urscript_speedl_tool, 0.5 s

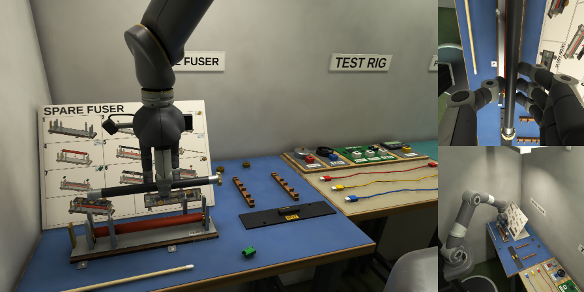R -112 300 486, 0 100 0, -27 0 96, 15, tips 0 -20 175, 30 18 178, 0 18 178, -30 18 177. Camera 440, 1 39 92, 100 -3 0

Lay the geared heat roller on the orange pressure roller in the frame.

speedl(in_tool([0.033, -0.013, 0.057, 0.00, 0.00, 0.00]), a=5)
rq_move(255)
set_thumb([0.000, 0.000, 0.000])
set_index([0.000, 0.000, 0.000])
set_middle([0.000, 0.000, 0.000])
set_ring([0.000, 0.000, 0.000])
